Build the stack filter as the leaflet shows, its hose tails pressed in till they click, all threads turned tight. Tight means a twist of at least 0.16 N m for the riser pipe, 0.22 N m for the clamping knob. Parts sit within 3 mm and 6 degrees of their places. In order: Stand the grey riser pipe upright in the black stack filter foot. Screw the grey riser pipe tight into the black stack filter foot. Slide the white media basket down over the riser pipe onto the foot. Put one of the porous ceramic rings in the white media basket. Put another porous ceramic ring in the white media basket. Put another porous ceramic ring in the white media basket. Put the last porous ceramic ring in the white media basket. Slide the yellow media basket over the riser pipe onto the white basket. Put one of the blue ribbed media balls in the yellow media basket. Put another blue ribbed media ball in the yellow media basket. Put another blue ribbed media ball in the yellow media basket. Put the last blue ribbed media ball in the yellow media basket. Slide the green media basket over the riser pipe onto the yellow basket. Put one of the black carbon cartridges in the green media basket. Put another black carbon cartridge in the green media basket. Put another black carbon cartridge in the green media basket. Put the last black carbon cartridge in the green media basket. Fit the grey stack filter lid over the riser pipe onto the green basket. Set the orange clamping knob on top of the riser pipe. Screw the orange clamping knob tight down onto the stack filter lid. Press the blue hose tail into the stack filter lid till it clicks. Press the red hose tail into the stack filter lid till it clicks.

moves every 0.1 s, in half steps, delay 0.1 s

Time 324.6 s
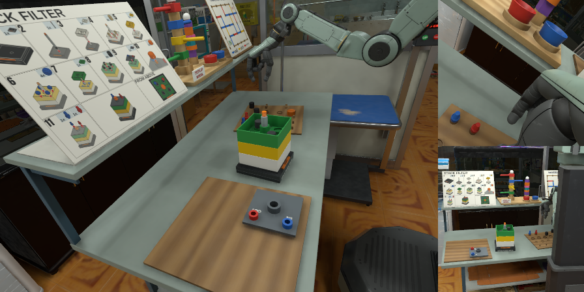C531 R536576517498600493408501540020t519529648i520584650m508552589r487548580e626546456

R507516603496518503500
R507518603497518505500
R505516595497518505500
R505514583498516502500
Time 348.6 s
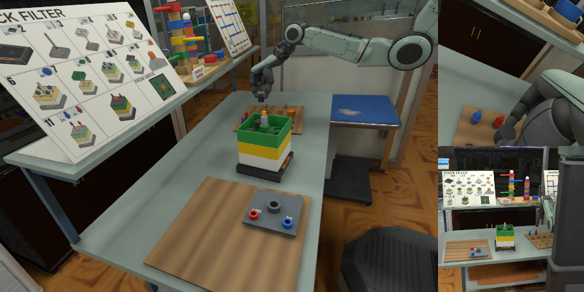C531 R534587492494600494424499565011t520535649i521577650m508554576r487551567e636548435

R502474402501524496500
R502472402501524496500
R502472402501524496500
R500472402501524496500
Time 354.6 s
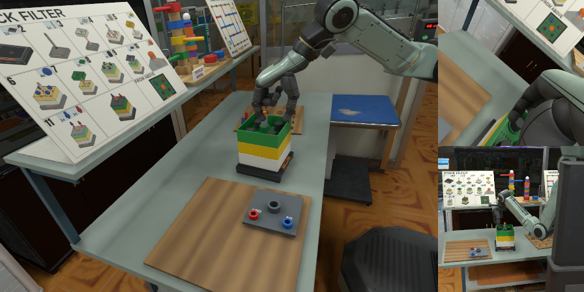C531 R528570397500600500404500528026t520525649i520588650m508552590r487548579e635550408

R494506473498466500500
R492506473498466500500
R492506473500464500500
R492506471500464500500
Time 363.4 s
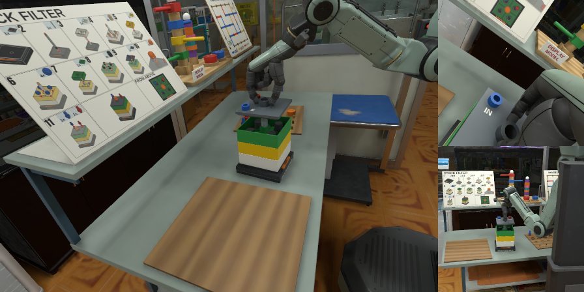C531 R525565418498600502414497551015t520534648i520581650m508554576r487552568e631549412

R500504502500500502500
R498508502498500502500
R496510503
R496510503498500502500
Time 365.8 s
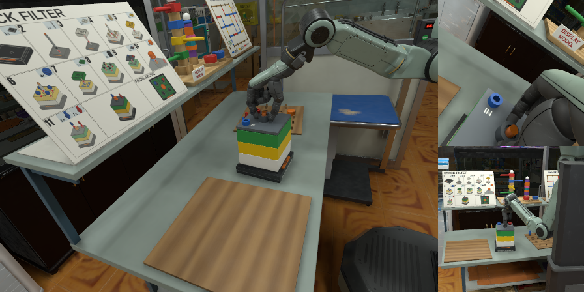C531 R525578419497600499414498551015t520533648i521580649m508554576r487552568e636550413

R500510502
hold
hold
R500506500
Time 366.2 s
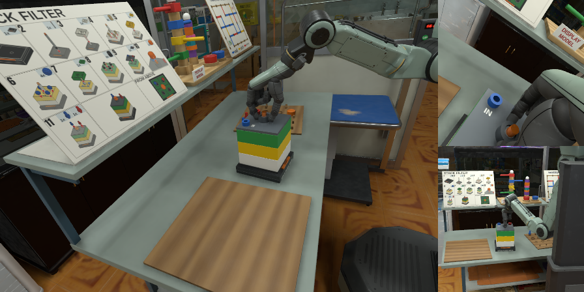C531 R525579419497600499414498551015t520533648i521580649m508554576r487552568e636550413

R500504500t500511498i501490498
R500502500t500504499i500496499
Rt500499500i500501500
hold
Rt500499500
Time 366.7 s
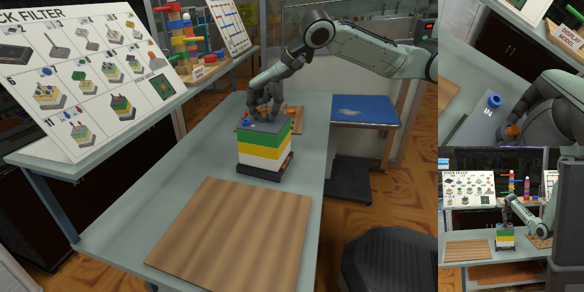C531 R525578419497600499414498551018t520531648i520582650m508554576r487552568e636550413

Rt500499500i500501500
Rt500497500i500503500
Rt501495500i500505500
Rt500495500i500503500
Rt500495500i500501500
Ri500499500
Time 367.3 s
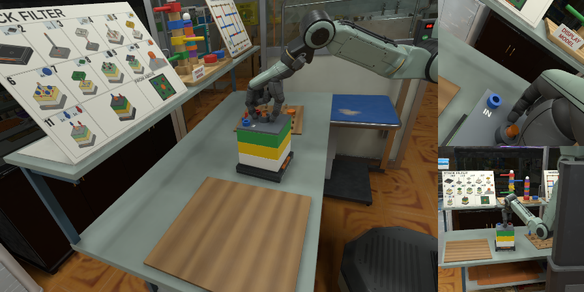C531 R525578419497600499414498551022t521528648i520586650m508554576r487552568e636550413

R502496500
R502488500
R500478500m500499503r500499503
R498470500i500501500m500498508r500497507
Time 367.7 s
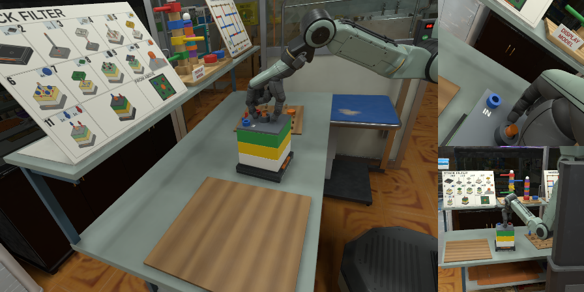C531 R525578419497600499414498551025t520525648i520585650m508554576r487552568e636550413

R500464500i499501500m500498509r500497508
R501458504t499498500i499504500m500499508r500498507
R508458517500498500500m500501506r500499505
R515464532500496500500m500500503
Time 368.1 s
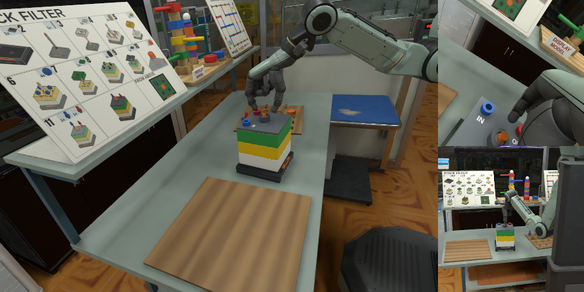C531 R525570419497600499414498551025t520525648i520587650m508552585r487549576e634550413

R525488552500494498500m500500503r500500502
R533514571500494498500m500500502
R539532582500492500500
R541538588502492500500
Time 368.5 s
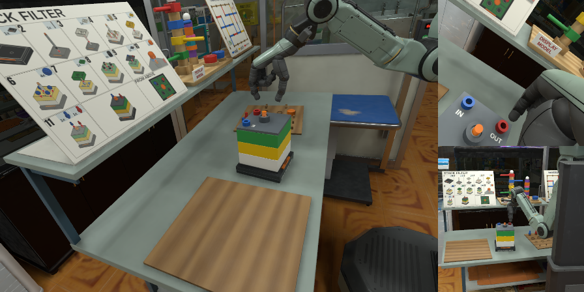C531 R530567430497600499412498548028t519523648i519589650m508552589r487548579e637551416

R541540588502492498500
R541542588500492498500
R541542588500492500500
R541542588502492500500
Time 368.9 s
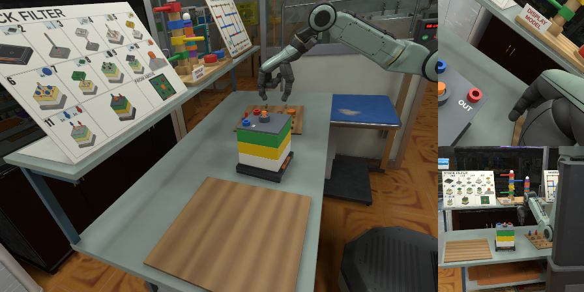C531 R539576449498600498409499542029t519523648i519589650m508552590r487548579e646553421

R542540587502492500500
R542540587502492500500
R541540588502494500500
R541542588502494500500
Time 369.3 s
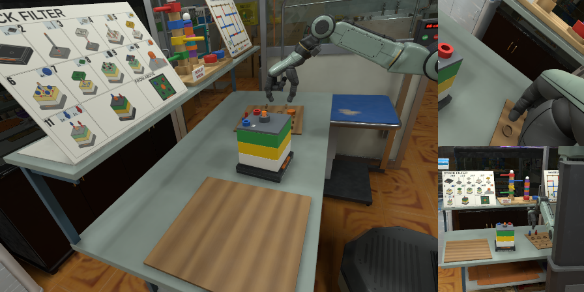C531 R549585468499600499407499536029t519523648i519589650m508552590r487548579e652554424

R541542588502492500500
R541540588502492500500
R541540588502492500500
R541540588502492498500
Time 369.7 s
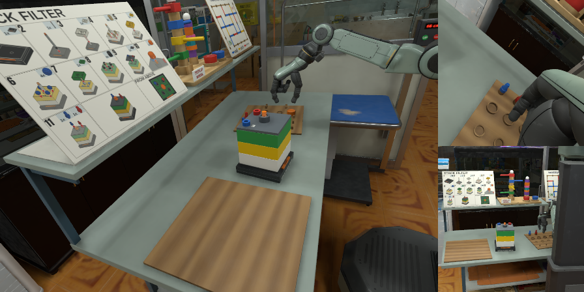C531 R559595490499600499404499529029t519523648i519589650m508552590r487548579e653553430

R541542588502492498500
R538540586502492500500
R536536576502494500500
R531528563502496500500
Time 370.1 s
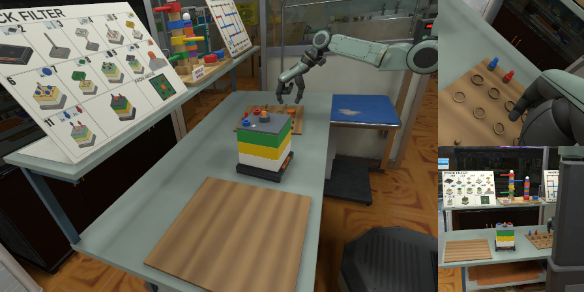C531 R567603507500600499403500523029t519523648i519589650m508552590r487548579e651552437

R521520545502496500500
R512512526
R504504511
hold
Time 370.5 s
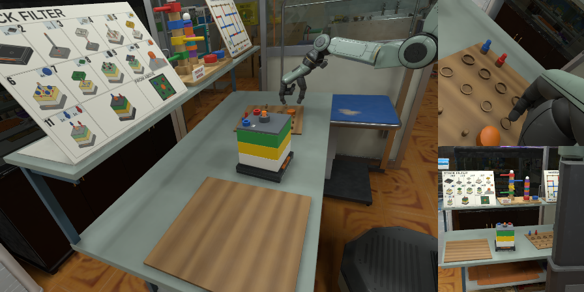C531 R572608517500600500402500520029t519523648i519589650m508552590r487548579e650550444

hold
hold
R498514490
R494530483
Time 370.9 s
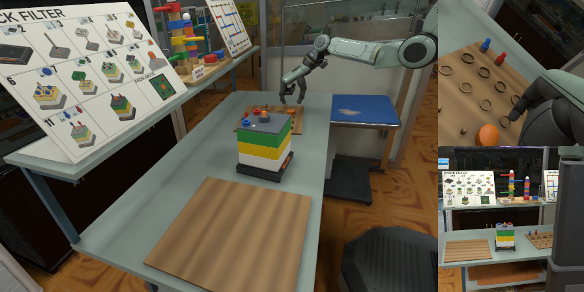C531 R573608518500600500402500521029t519523648i519589650m508552590r487548579e650550444

R494538483
R496538489
R499532494
R502524498
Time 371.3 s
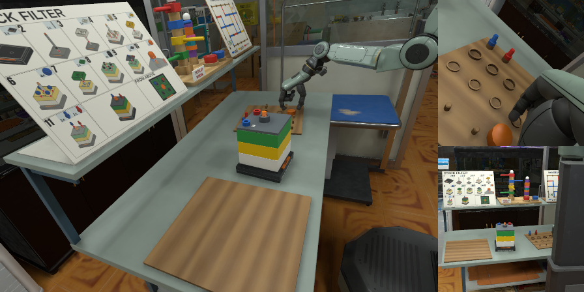C531 R571616514500600500402500521029t519523648i519589650m508552590r487548579e650550442

R500512500
hold
hold
R500500500t500501500i500499500
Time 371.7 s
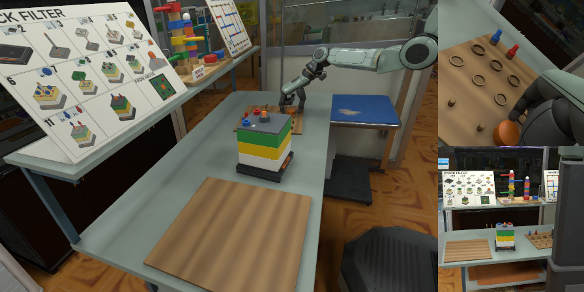C531 R571619514500600500402500521029t519523648i519589650m508552590r487548579e650550442

Rt500504500i500496500
hold
Ri500496500
Rt500503500i500496500
Ri500496500
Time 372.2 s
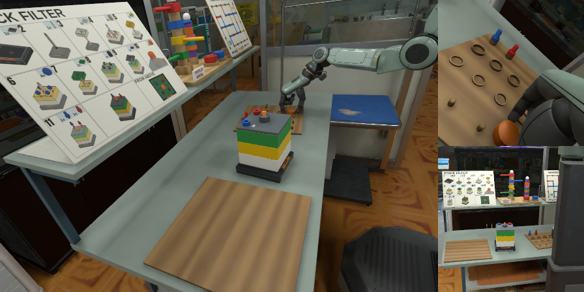C531 R571619514500600500402500521023t519527648i520586650m508552590r487548579e650550442

Rt500503500i500496500
Rt500503500i501496500
Rt500501500i500498500
Rt501505499i501494498m500500498r500500498
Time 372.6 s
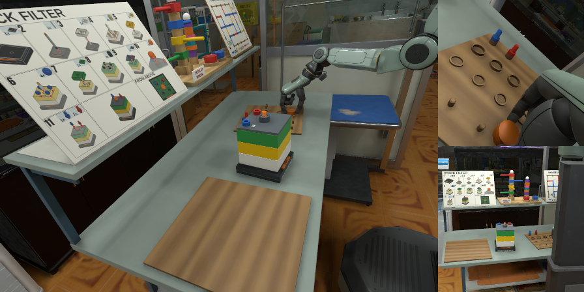C531 R571619514500600500402500521020t520529648i520583650m508552590r487548579e650550442

Rt501510498i501489497m500499496r500500496
Rt501511498
Rt501512498i502489498m500500496r500500496
Rm500500496r500500497
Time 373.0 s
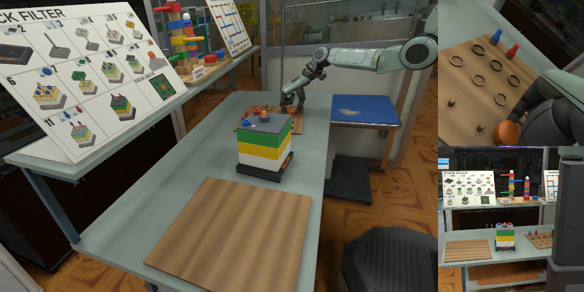C531 R571619514500600500402500521018t520529648i520581649m508551586r487549576e650550442

Rm500500496r500500497
Rm500500496r500501497
hold
R500496500m500500496r500501497
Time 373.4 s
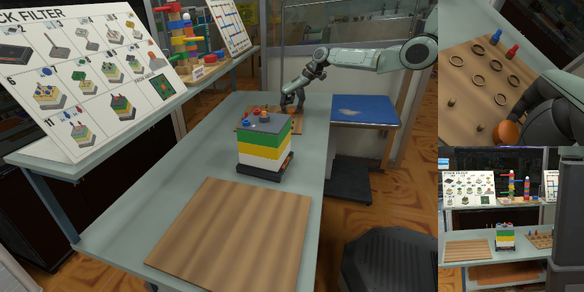C531 R571619514500600500402500521018t520530648i521581650m508552581r487549572e650550442

R500482500
R499468496500498500500m500501497r500501497
R492464483500492500500
R485466466500484500500
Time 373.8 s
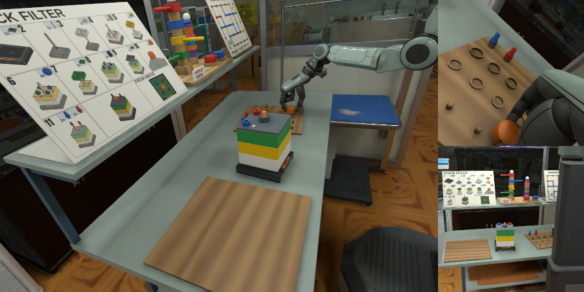C531 R571615514500600500402500520018t520530648i521581650m508552577r487550569e651550442

R475464448500476498500i501489498m500502499r500501499
R467460431500470498500
R464458426500466500500
R466458423498464500500
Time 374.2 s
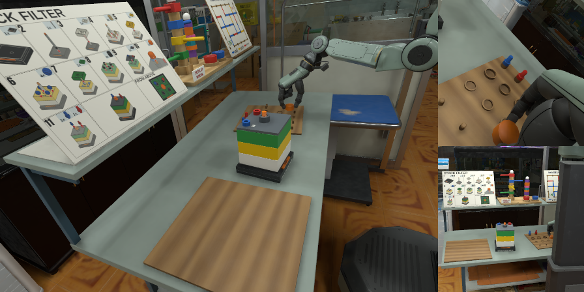C531 R566607503500600501400500504019t520530648i521581650m508554576r487551567e650551439

R464456424498464500500
R464456424498464500500
R463458422498464498500
R463458422498466498500
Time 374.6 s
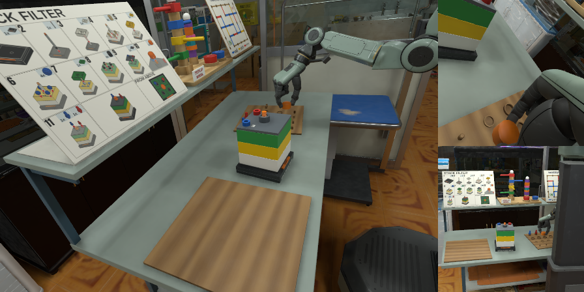C531 R557596485500600501404500473019t520530648i520581650m508554576r487551567e645550437

R464456424498466500500
R464454424498464500500
R464456424498464500500
R462456424498464500500
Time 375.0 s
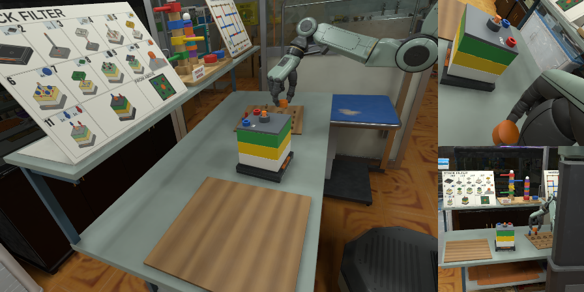C531 R549587468500600501414501449019t520530648i520581650m508554576r487551567e639549437

R462458424498466500500
R464456424498466498500
R464456424498464498500
R464456424498464500500
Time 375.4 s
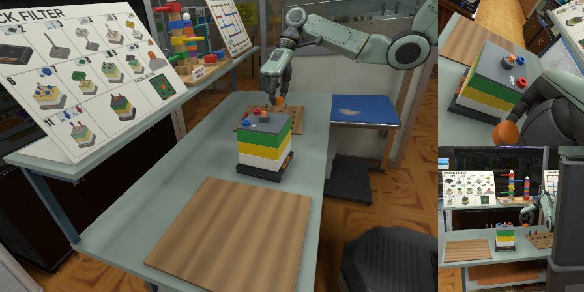C531 R542578453500600501428501431019t520530648i520581650m508554576r487551567e632546436

R464458424498466500500
R464456424498466500500
R464456426498466500500
R464458426498466500500
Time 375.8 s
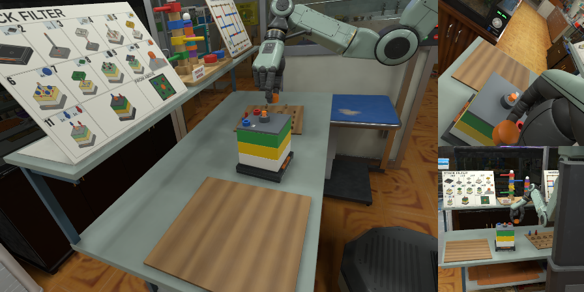C531 R534569436500600501449501414019t520530648i520581650m508554576r487551567e620541434

R468466433500470500500
R474478442500474500500
R481502459498482500500
R489522478498490500500
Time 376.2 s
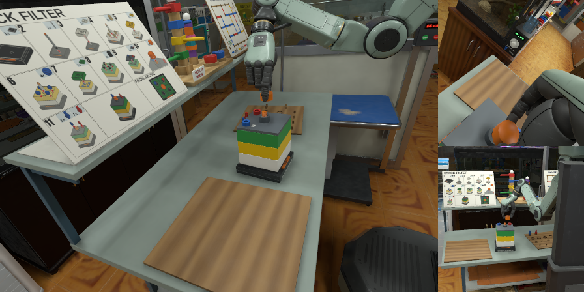C531 R527562422500600501471501404019t520530648i520581650m508554576r487551567e609535431

R496528493498496500500
R500524498
R502514500500500500500
hold
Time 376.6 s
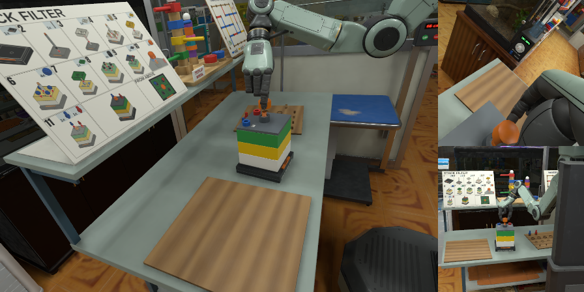C531 R525567419500600500475500403019t520530648i520581650m508554576r487551567e608534430

hold
R498506500
R495512503
R496514503
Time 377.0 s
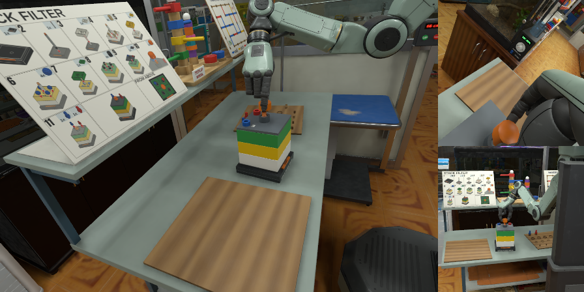C531 R525568418500600500475500403019t520530648i520581650m508554576r487551567e608534430

R498514502
R500514500t502511497i501489497
R500514500
hold
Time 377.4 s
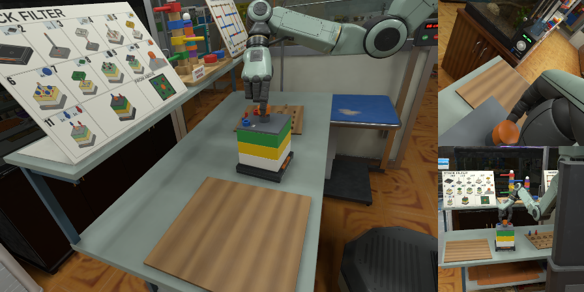C531 R525571419501600500475500403019t520530648i520581650m508554576r487551567e608534430

hold
hold
R500504500500526500500
R500504502500552500500
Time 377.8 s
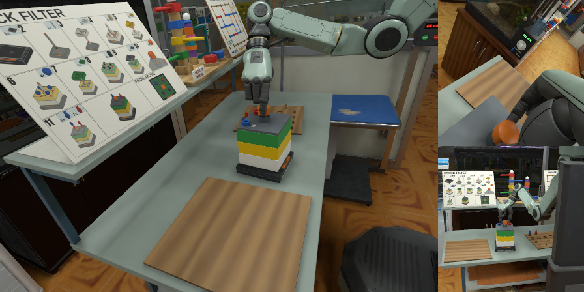C531 R525572419500600500475500403019t521530648i520580649m508554576r487551567e608534430

R502504502500570500500
R502504502500582500500
R502504502500584500500
R502504502500580502500
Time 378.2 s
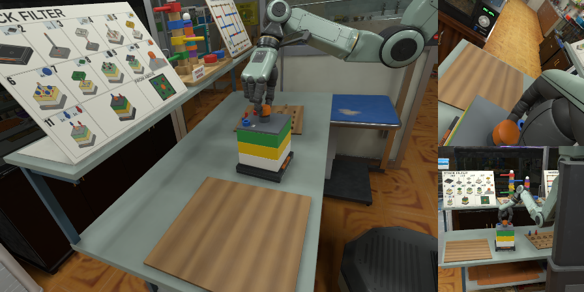C531 R525572419501600500433500426019t520530648i520581649m508554576r487551567e620543426

R502504502500578502500
R502504502500578500500
R502504502502576500500
R502504502502574500500
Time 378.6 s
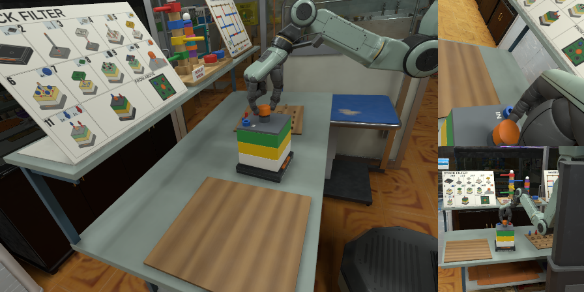C531 R525572419500600500401500483018t520530648i520581649m508554576r487551567e633549419

R504504501500574500500
R504504501500572500500
R504504501502572500500
R504506501502576498500
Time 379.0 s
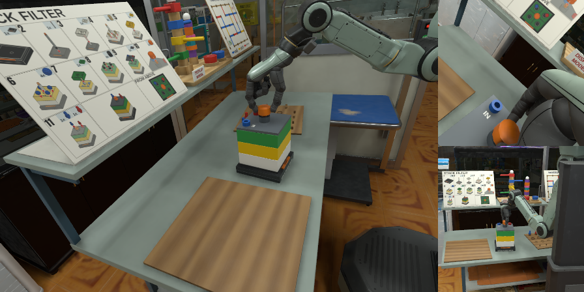C531 R525572419499600499407500537018t521530648i520581649m508554576r487551567e634550413

R504506501502578498500
R504504499502580498500
R504506499500582498500
R504506499500582498500
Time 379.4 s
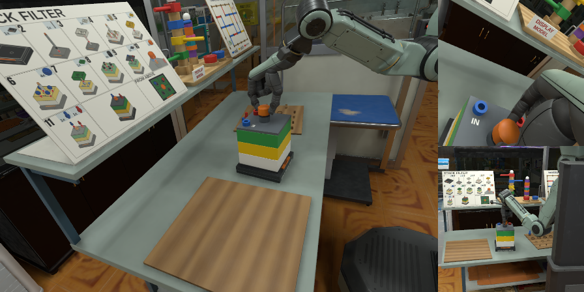C531 R525572419500600500437500578018t521531648i520581649m508554576r487551567e628547409

R504506499502574498500
R504506499502554498500t500506499i501494499
R502504500502528498500t500501500i500499500
R502504502497498496500t500499500i500501500
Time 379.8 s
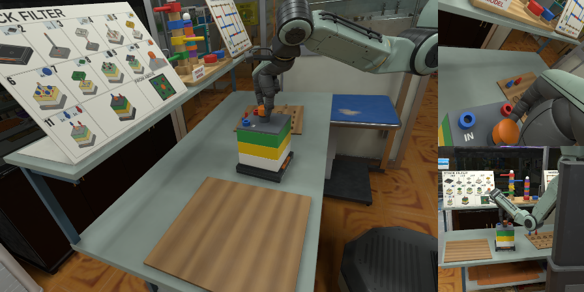C531 R526572419499600500486499599018t521530648i520581649m508554576r487551567e615540404

R499500504487470495500
R497496505483448495500t500499500i500501500
R496494501489430498500t500499500
R498498498496420499500t500498500i500502500
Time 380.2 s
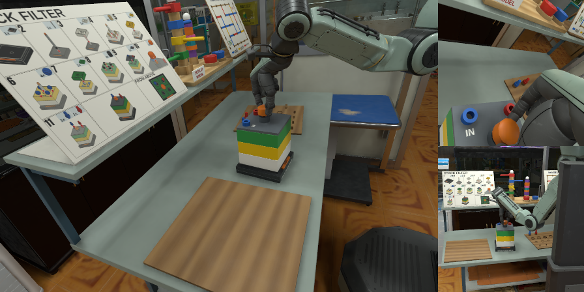C531 R525572419503600493467507594021t521528648i520584650m508554576r487551567e618542407

R500500498500418500500t500497500
R500500498500420502500t500499500
R500498500498424502500t499499500i500502500m500499506r500498505
R500498500498424500500t499499500m500498508r500499506
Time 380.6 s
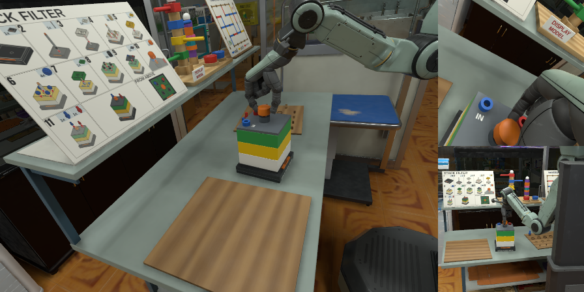C531 R525572419508600496419509558025t521526648i520585650m508554576r487551567e627547412

R500500500500424500500m500499506r500499506
R500502498498422500500t499499501i500501500m500499505r500499505
R500500498498422500500t499499501m500500505r500499505
R500500498498424500500m500500505r500499504
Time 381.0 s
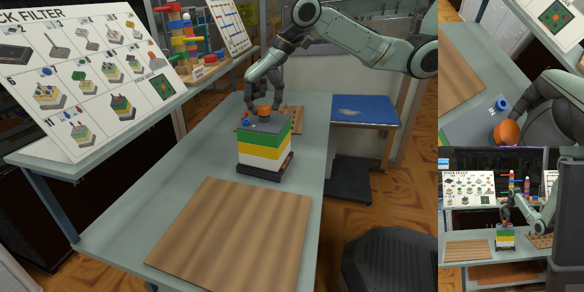C531 R525572419509600500400509503025t520525648i520587650m508553584r487550574e628547417

R500500498498424500500t500499500r500499503
R500500500498422500500m500500502
R502500500500420498500r500500501
R502500500500420498500r500500501
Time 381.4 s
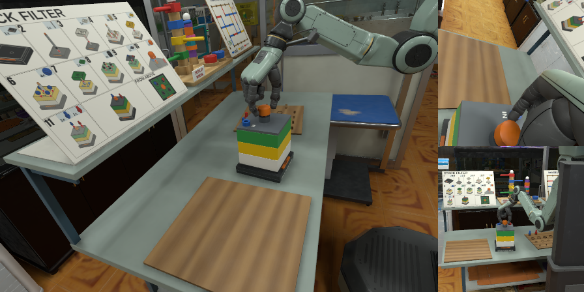C531 R525572419507600505416509447027t520524649i520588650m508552588r487548579e623544422

R500500498500416498500
R500500500500416498500t500502500i500499500
R502498500498426498500
R502498500498444500500t500506499i500495499m500500498r500501498
